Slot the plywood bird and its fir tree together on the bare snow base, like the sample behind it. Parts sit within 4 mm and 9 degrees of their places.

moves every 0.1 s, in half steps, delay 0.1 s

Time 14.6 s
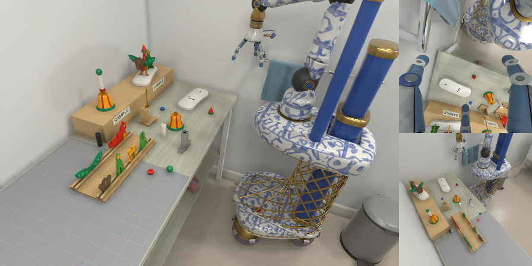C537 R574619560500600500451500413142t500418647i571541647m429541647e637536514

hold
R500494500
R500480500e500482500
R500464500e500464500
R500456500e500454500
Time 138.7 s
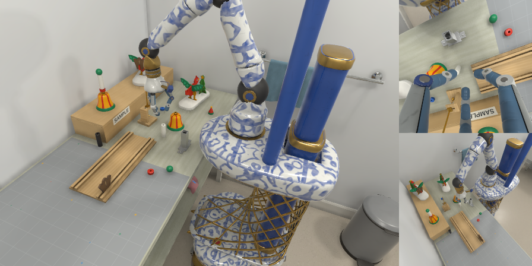C537 R470648476512599494404510473038t500473646i523513646m476514647e524534471

R451504397502526501500
R450506399503526502500
R448506398503526502500
R445506398503526502500
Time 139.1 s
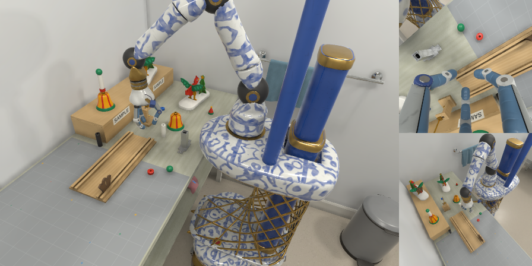C537 R459649454511599494401510492038t500473646i523513646m476514647e516537464

R443506402503526502500
R442508403503526502500
R442510403502526501500
R439516404503528502500
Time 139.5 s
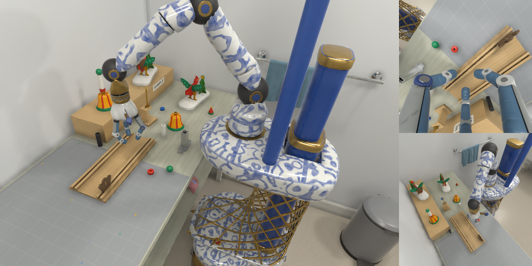C537 R448650432509599496401510511038t500473646i523513647m476514647e507543454

R437522407503526502500
R440530414503524502500
R445538427501520503500
R461546450501512503500
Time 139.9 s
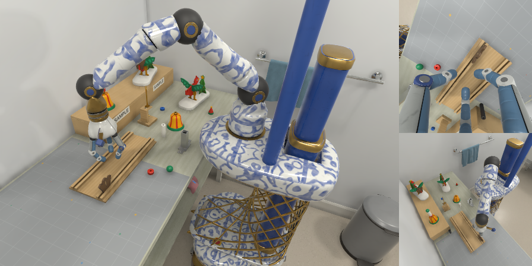C537 R435655412509600497405509530038t500473646i523513647m476514647e496556442

R476548472501506503500
R488538489
R497524498
R499512502
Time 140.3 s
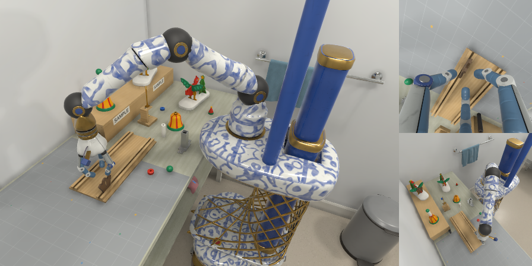C537 R429664404508600497407508536038t500473646i523513647m476514647e490566436

hold
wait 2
R502500501
Rt500502500i498499500m503498500
R502508501t500504500i496498500m505497500
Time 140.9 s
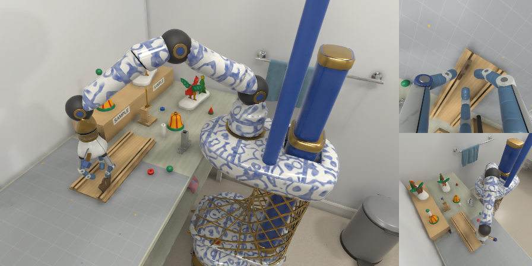C537 R429666404507600497407508536038t500473646i523513647m476514647e490566436

R502518501
R501534503t500504500i496498500m505497500
R502548504500502500500t500504500i496497500m505497500
R503548502t500504500i496497500m505497500
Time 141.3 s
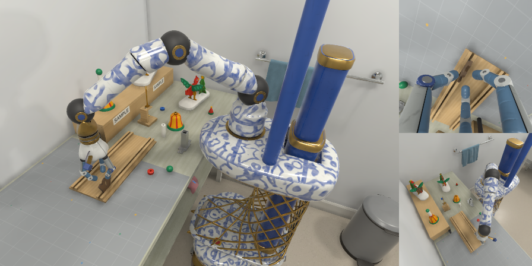C537 R429670405507600497407508536029t500477646i520512647m481511647e489568436

R502540501t500504500i496497500m505497500
R500526500t500504501i496498500m505497500
R500516500t500504501i495498500m505497500
Rt500505500i495498500m505497500
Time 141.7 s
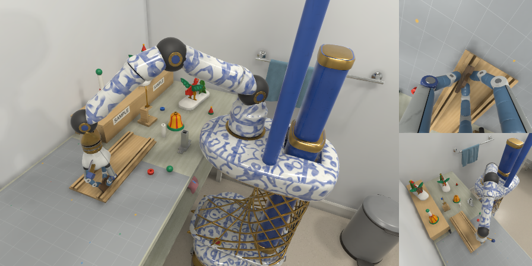C537 R429678405507600497407508537018t500482646i515508647m487508647e487572435

R500502500t500506500i495497500m505497500
Rt500506500i495497500m505497500
Rt500500499i495497500m501499499
Ri495497500
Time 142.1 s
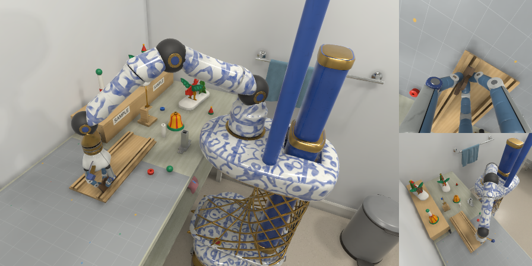C537 R429679405507600497407508537008t500487648i510506647m491506648e487573435

Ri494496499
R500496500t500506499i497497498m505496498
R500486500t500510497i495496495m509494495
R502470501t500513495i491494493m513492493
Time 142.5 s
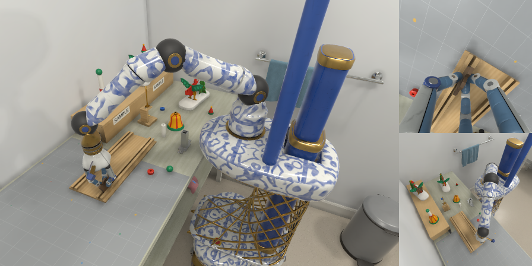C537 R429679405507600497407508537006t500485647i506505648m492505647e487572435

R504444508500496500500i490493493m511492493
R508420517500492500500
R518412538501484498500t500510495m509492494
R525416560501478498500
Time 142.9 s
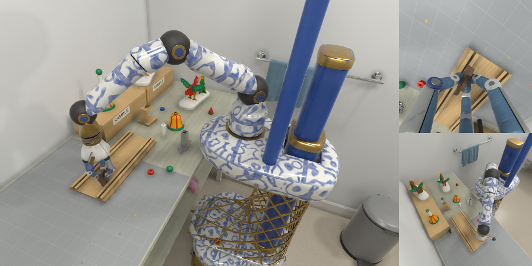C537 R430668406507600497406507534003t500488647i506505646m494505646e490565437

R534428578499474497500
R539442589499472497500
R542456598501472498500
R543466601501472498500
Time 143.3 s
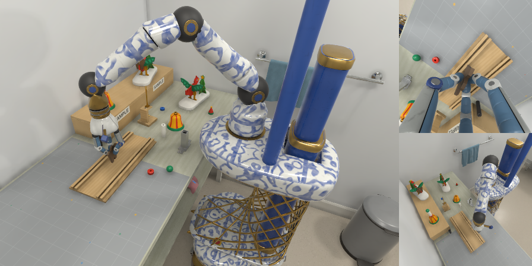C537 R436654419507600498402508519003t500488647i506505646m494505646e499551447

R546474603502472497500
R545482605502474497500i491492494m509491494
R545486605501474498500
R547486606501472498500
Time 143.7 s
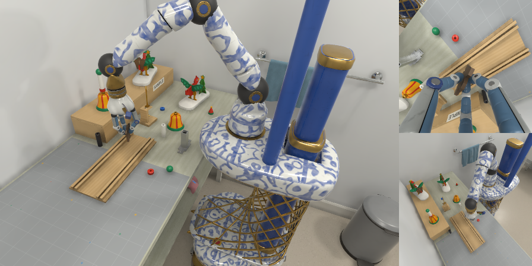C537 R446647443508600500400508497003t500488647i506505646m494505646e508542458

R548486604502472497500
R546488603502472497500
R545488605501472498500
R545486605501474498500
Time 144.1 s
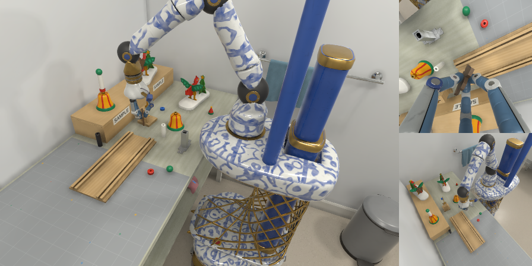C537 R455645463508600502403509479003t500487647i507504646m494505646e517536466

R546486603501474498500i492493494m508490494
R545488602501474498500
R545488605501472498500
R545488605501472498500
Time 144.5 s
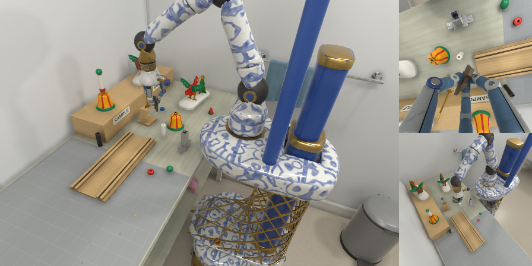C537 R465642488508600504410509458003t500487647i506504646m494504646e525533472

R546488603501472498500i490494493m511493493
R546488603501472498500
R546488603503474499500
R546488603503474499500
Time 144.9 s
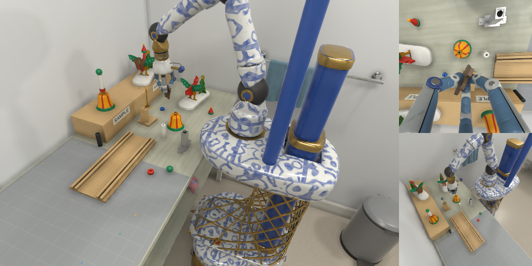C537 R475639511508600506421509440002t500487647i506505646m495505646e531532477

R546490603501472498500
R545494605501472498500
R545500605503472499500
R546506603503474499500
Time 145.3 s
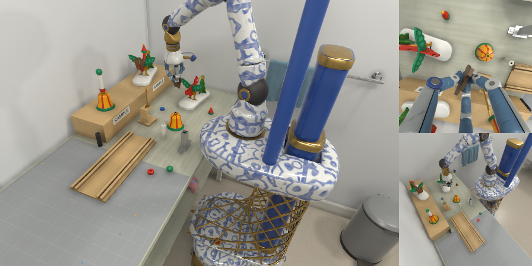C537 R484637533507600507434510426003t500487647i506505646m495505646e533533484

R543518594501478498500
R538530583501482498500
R525544556503488499500
R513550528
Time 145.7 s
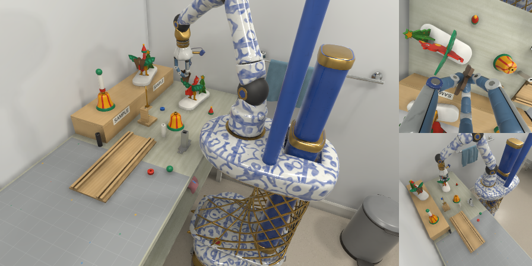C537 R493641553506599509447510416003t500487647i506505646m495505646e534537494

R504540508
R502526501
R499512497
R498504499
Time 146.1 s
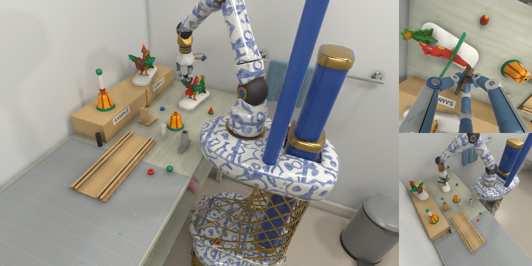C537 R495649557506599510449511415003t500487647i506505646m495505646e532540499

Rm510491493
R500500500
hold
hold
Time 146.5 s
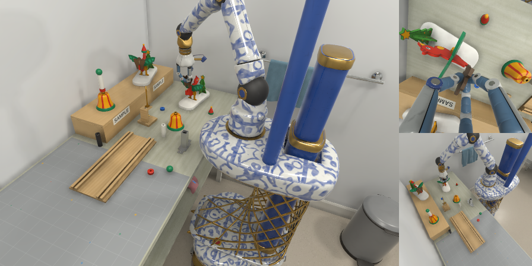C537 R495650557506599510449511415002t500487647i506505646m494505646e532540499

hold
R500502500
R500506500
R499510502
R501510503
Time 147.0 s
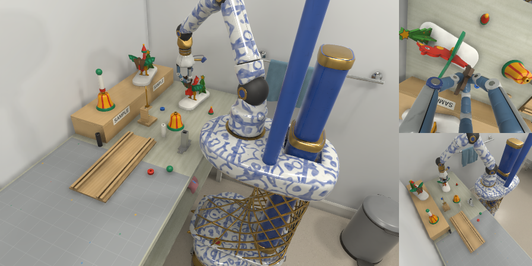C537 R495651557506599510449511415002t500487647i506505646m494505646e532541499

R501510503502502501500
R499510502
R497510501
R500510500500502500500
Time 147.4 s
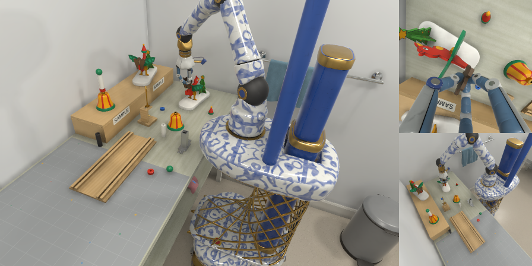C537 R494653558505599511448512415002t500487647i506505646m494505646e531541500

R502510501
R500510500
R500510500
R500510500
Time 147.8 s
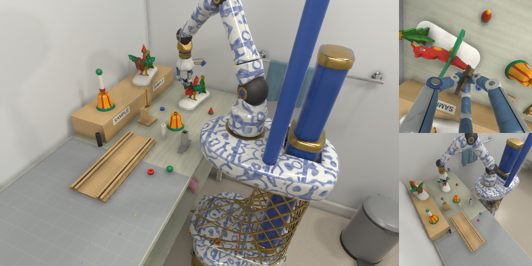C537 R495655558505599511448512416002t500487647i506505646m494505646e530542501

R500510500
R500510500
R500510500
R500510500e491504499
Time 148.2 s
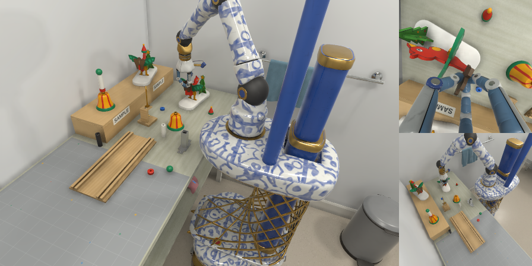C537 R494658558505599511448512416002t500487647i506505646m494505646e529543502

R500510500
R500510500
R502510501
R502510501
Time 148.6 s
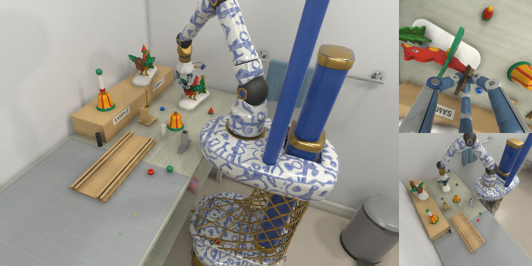C537 R494660558505599511448512416002t500487647i506505646m494505646e528544503

R500510500
R500508500
R500504500
hold
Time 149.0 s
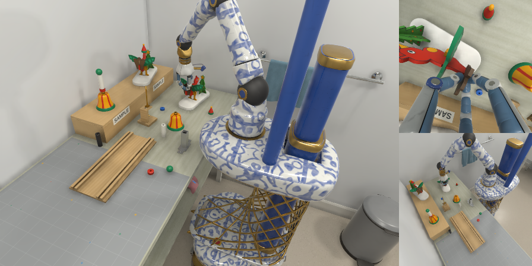C537 R494662558505599511448512416002t500487647i506505646m494505646e527545503

hold
Rt500505498i495497497m505495497
Rt500499500i499500500m501500500
Ri501500500m499500500
Rt500498500i501500500m498501500
Ri502501499
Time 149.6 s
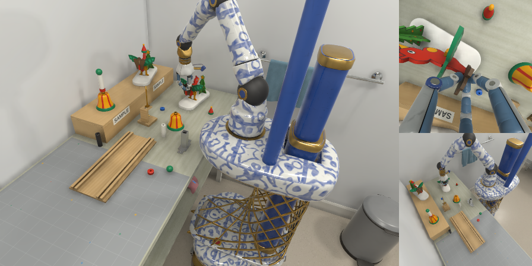C537 R495662558505599511448512416005t500486647i507506647m494506647e527545503

Rt500498499i502501499m497501499
Rt500493500i509505500m489505500
Rt500494500i509504501m490504500
Rt500497500i507503501
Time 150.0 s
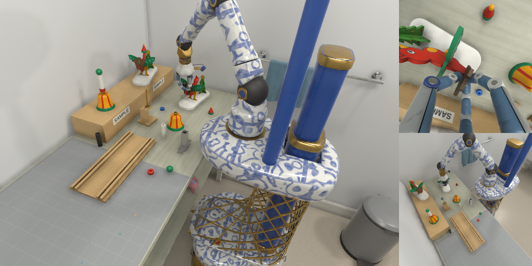C537 R495662558505599511448512416012t500483647i510507646m490507646e527545504

Rm497501500
hold
hold
R498488499t500495500i505503500m495503500
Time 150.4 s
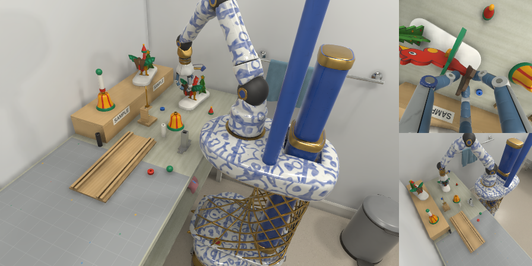C537 R495662558505599511448512416024t500480647i517510647m483510646e527545504

R499472497t500493500i507504500m493504500
R501450496i506503500m494503500
R506434492
R528442483499504502500
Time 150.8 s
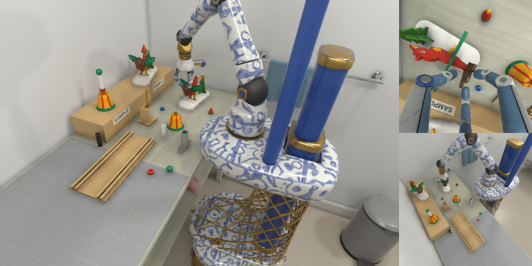C537 R495654557505599511448512416037t500473647i523513647m477513646e529543501

R554464474496508502500
R578494470492512504500
R592518468492516504500
R594538467492518504500
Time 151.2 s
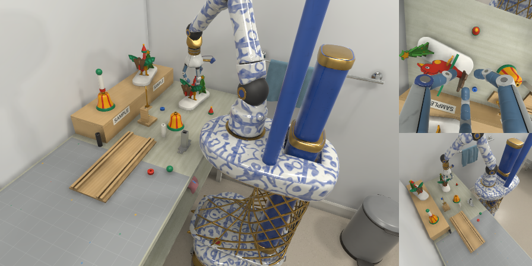C537 R507649552503600507442508419038t500473647i523513647m476514646e537536494

R590548466491518503500
R577560472491516503500
R561566478493514503500
R538564487496508502500
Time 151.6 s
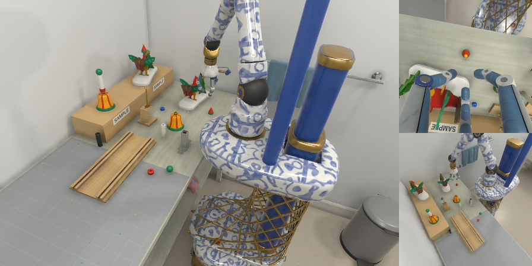C537 R525661545500600501432501427038t500473647i523513647m476514646e544535496

R519556493
R506540499500502500500
R500524500
R500510500500500500500
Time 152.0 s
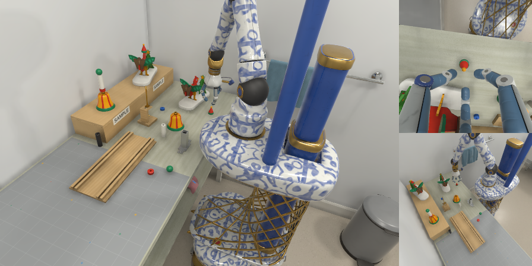C537 R529671544500600500430500429038t500473647i523513647m476514646e544539503

R500504500
hold
hold
hold
R500506500t500506500i496497500m504498500
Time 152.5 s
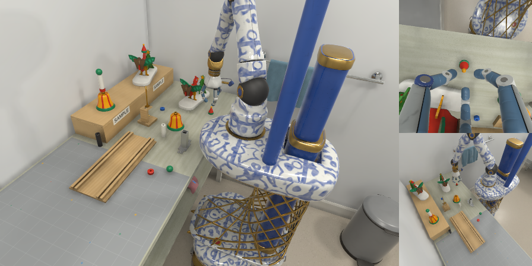C537 R529672544500600500430500429038t500473647i523513647m476514646e544540505

R500516500
R499528502t500506500i495497500
R499538504t500506500i495498500m504498500
R501538503t500506500i495498500m504498500
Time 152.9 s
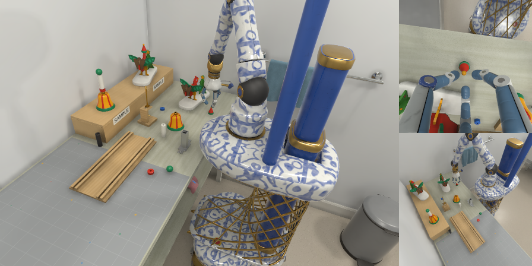C537 R528676544500600500430500429028t500479647i519511647m480512646e543542507

R500532500t500506500i495498500m504498500
R500522500t500506500i495497500m504498500
R500514500t500506500i495497500m504498500
Rt500506500i495497500m504497500
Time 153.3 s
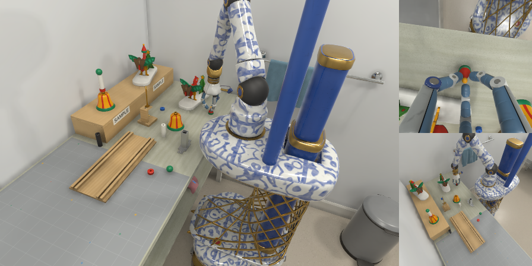C537 R528683545500600500430500429016t500486647i514508647m484509646e541547512

Rt500506500i495497500m504497500
Rt500500499i499499499m504497500
R500500500t500501499i498499499m501500500
Rt500505498i494497497m504498498
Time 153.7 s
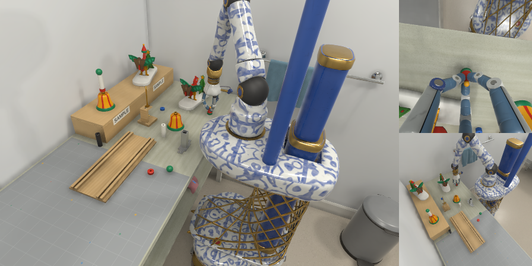C537 R528683545500600500430500429008t500490647i511506647m488507647e541547513

Rt500506498i494496497m504498497
R500498500m505497497
R500486500
R500470500i494497497
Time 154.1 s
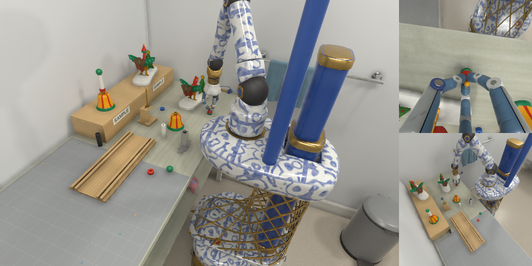C537 R529683545500600500430500429005t500493646i509505646m488506646e541547513

R499442502501504498500
R497416505501512498500
R491398511503522499500
R485392519503532499500t500503498m506498497
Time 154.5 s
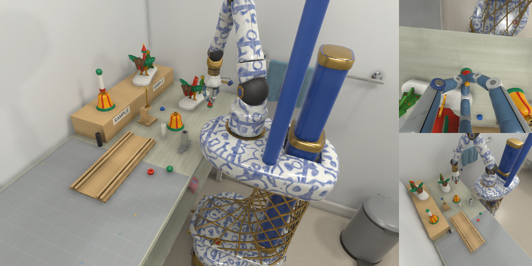C537 R528669545500600501426501433004t500494646i509504646m488506646e543540504

R474394531504536498500t500504498i494497497m506497497
R467400543504538498500
R458410556506538499500
R450424568506538499500
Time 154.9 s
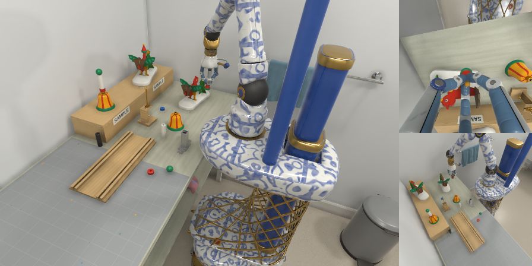C537 R523649551502600504413503451003t500494645i509504646m489506646e544533492

R441440576504538498500
R440452578504536498500
R446468570506526499500
R455482559504516501500
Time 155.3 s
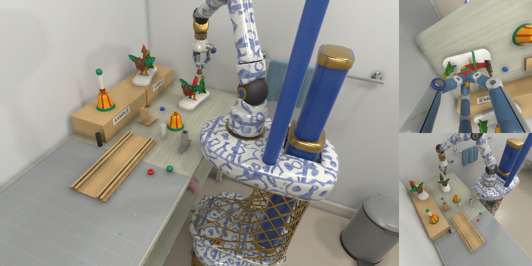C537 R510634568505600506402506479003t500494646i509504646m488506646e538537496

R472508542
R489528524
R499530509
R501522503
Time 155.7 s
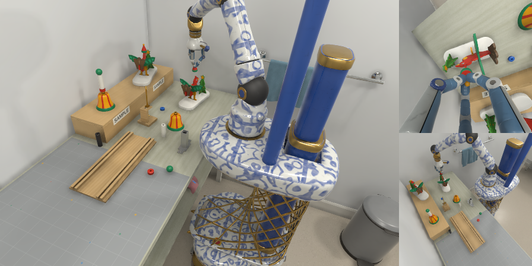C537 R505637575505600507401506484003t500494646i509504646m489506646e533542503

R500512500
R500506500
hold
hold
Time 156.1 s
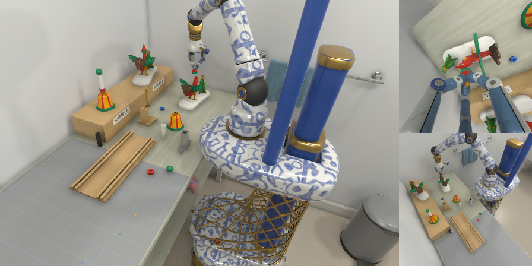C537 R505639575505600508402506484003t500494646i509504646m489506646e533543504

hold
R500502500i493498497
R502504501
R502508501498502499500
R503508499t500502499i495498497m505498498
R503508499498500499500i496499498m504499498
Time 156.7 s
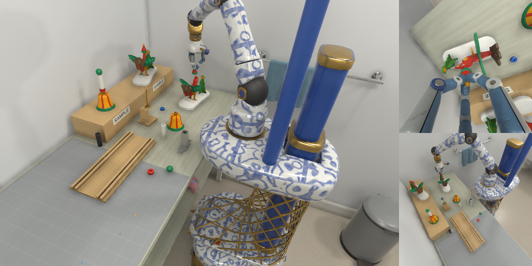C537 R506640576505600507401506484003t500494646i509504646m488506646e532543504

R504508501
R504510501498500499500
R503510499e489504502
R500508500e490504501
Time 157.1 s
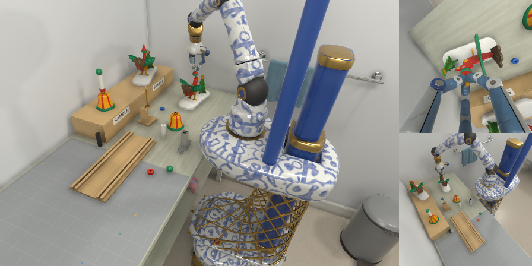C537 R506642576506600506401507484004t500494646i509505646m488506646e532544505

R500510500
R502510501i496498498
R502510501
R500510500
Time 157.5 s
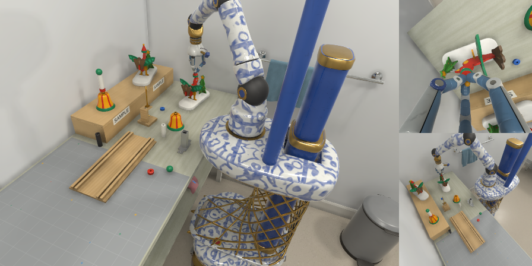C537 R507644576506600506401507484004t500494646i509505646m488506646e531545506

R500510500
R500508500
R500508500
R500500500i495498498m505498498
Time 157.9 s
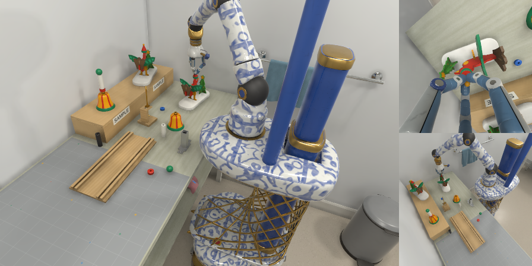C537 R507646576506600506401507484003t500494646i509504646m488506646e530546506

hold
hold
hold
hold
